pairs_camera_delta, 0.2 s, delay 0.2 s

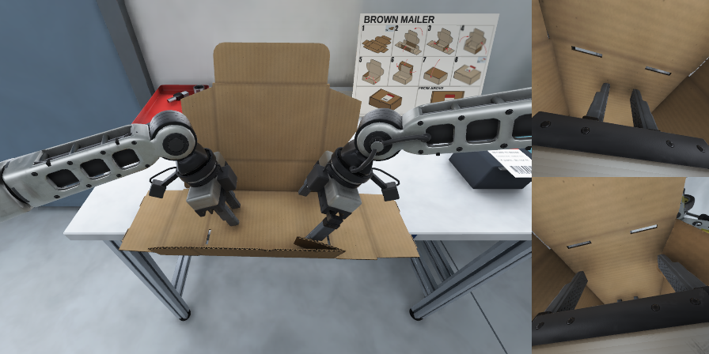R 84 73 475, -38 65 66, -2 71 -70, 110. L -69 74 494, 34 66 67, -1 -71 70, 33. Base. Head 0 45. Camera 1220, 0 -70 -71

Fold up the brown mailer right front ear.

R: position x=+86 y=-7 z=-5 rotation rx=+0.0 ry=-1.0 rz=+1.4 grip=+1 | L: position x=+1 y=+4 z=+3 rotation rx=-0.1 ry=+0.0 rz=-0.1 grip=+1 | base forward=+0 left=+0 turn_left=+0.0
